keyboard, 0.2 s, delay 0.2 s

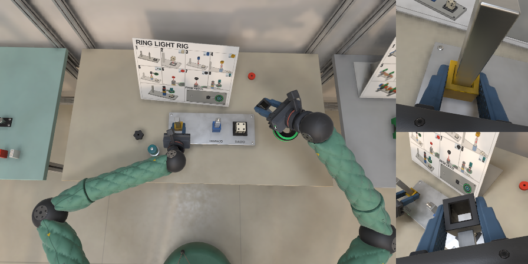R 230 808 306, -54 63 56, 72 0 69, 36. L -80 1066 305, 2 55 83, 100 0 -2, 36. Base. Camera 1106, 1 97 25, 100 -1 0

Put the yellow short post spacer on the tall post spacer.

R> x36 L> r38 x10
